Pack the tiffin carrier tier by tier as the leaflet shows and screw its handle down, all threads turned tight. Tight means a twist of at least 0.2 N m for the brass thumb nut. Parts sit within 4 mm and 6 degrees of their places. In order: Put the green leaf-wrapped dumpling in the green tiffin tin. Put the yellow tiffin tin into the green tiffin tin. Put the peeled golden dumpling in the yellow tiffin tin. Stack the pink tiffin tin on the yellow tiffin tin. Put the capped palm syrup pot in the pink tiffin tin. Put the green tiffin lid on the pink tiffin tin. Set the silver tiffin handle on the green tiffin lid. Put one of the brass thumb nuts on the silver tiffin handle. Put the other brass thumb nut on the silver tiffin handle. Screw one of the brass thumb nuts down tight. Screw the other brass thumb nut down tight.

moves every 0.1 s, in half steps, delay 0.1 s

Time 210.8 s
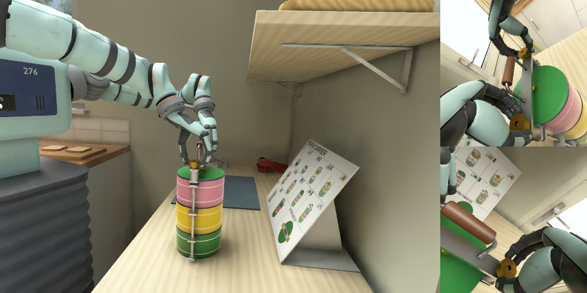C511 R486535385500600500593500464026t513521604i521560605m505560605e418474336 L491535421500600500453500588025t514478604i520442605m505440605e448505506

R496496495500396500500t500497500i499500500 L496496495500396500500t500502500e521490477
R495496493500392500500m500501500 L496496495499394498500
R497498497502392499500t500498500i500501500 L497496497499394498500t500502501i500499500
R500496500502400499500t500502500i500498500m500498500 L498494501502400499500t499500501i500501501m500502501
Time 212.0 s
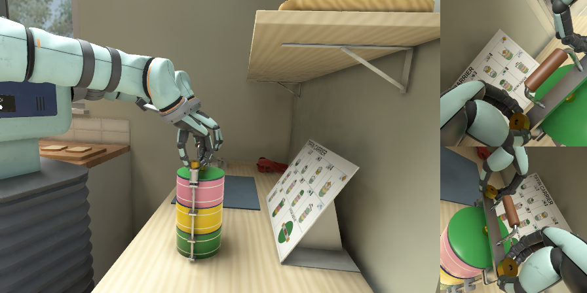C511 R486535385500600500588501548019t512525603i519557604m505556604e414484321 L491535421499600500402499522020t513476604i520444605m505444605e453501499

R498494501499610498500t505530486i498484495m500485494 L497496499499608498500t502485495i499509497
R497494499499602498500t504522492i498488497m500489496 L499496498497600499500t501489497i499506498m500505498
R497494497499562498500t501508498i499496499m500496499 L499496496497562499500t500496499i499502499m501501499
R497494497497522499500t500499500i500501500m499501500 Lt499500500i500499500m501499500
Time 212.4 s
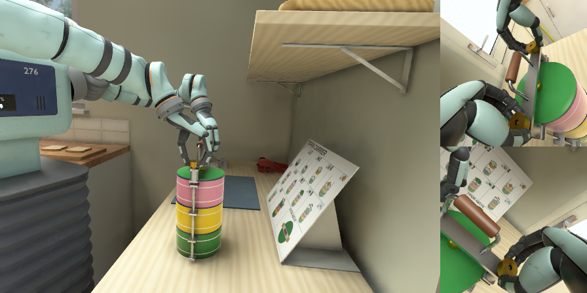C511 R486535385500600501595501470018t512526604i520556605m505555604e417474334 L491535421500600501448500585019t513476604i520444605m505445604e448503506

Ri500502500m500502500 Lt499501500i500498500m500498500
R497496497t500499500i500502500m500502500 Lt499501500i500498500m500497500
R497496499500498500500t500499500i500503500m500503500 Lt500501499i500497500m500497500
Rt500498500i500503500 Lt500502499i500497500m500497500
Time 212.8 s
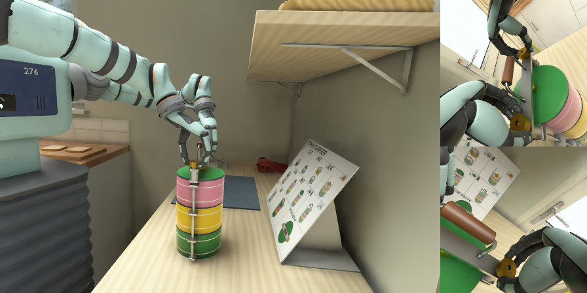C511 R486535385500600500592500461022t511523604i520558605m505557605e418473337 L491535421500600500456500590024t513479604i520443605m505443604e448504505

R497498499t500498500i500502500
Ri500500499
Rt501498500i500499500 Lt500501500i500499500
Rt501497500i500500501m500501500 L496496500t500501501m500499501
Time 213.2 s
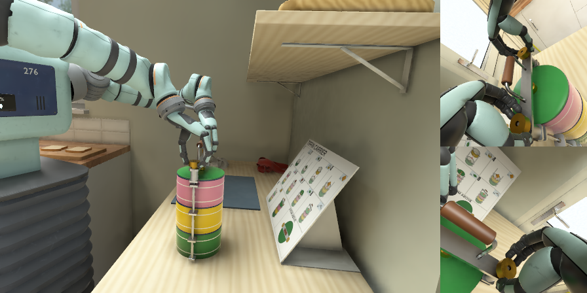C511 R486535385500600500592500462027t511521604i520560605m504560605e418473337 L491535421500600500456500590029t513481603i520440605m505440604e448504505

Rt501497500m501501500
Rt501497500i500501500m501501500 L496496501t500501501
Rm501501500 L496496501i500499500
hold
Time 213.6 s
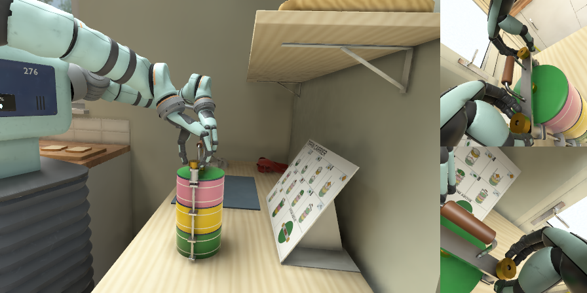C511 R486535385500600500592500462031t512518604i520561606m505561605e418473337 L491535421500600500456500590031t512482604i520439605m505439605e448504506

hold
hold
R497496499500454500500e495508463 L497496497500454500500
R496496500500408500500 L495496498501408502500
R494496496502394499500 L494496496502394499500e520490480
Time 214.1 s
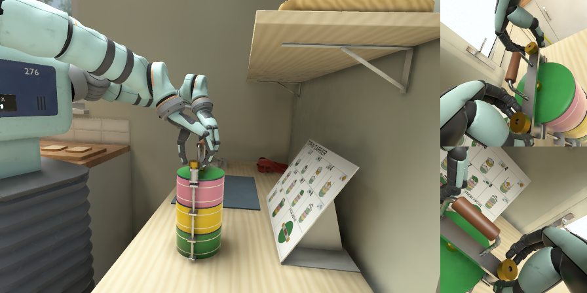C511 R486535386499600499599501485032t513517604i520561605m506561605e417474334 L491535422499600500435499576032t512483605i520438605m505439605e448503506

R495496493502392499500 L496496495501394497500
R498498494502392499500 L499496498500392500500
R501498497502400499500t500502500i500498500m500498500 L501496502502400499500t500497500i500502501m500503500
R501498502504438499500t500504500i500495500m500496500 L499496503503440497500t500494500i500504501m500505500
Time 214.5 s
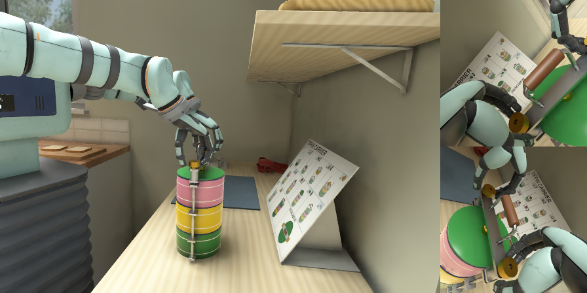C511 R485535385500600499580501561032t513517604i520561605m506561605e414484321 L491535421499600499400499506032t512483605i520438605m505439605e454500498

L496494501501480497500i500504500m500505500
R494496502500498500500t500504500i500495500m500496500 Lt500499500i500502500m500501500
R494494500500508500500t500503500i500501500m500497500 L494496500502508499500t501492498i499505499m500504499
R495496498500546500500t500503500i500498500m500499500 L496498500503546501500t501484495i499508498m500507497
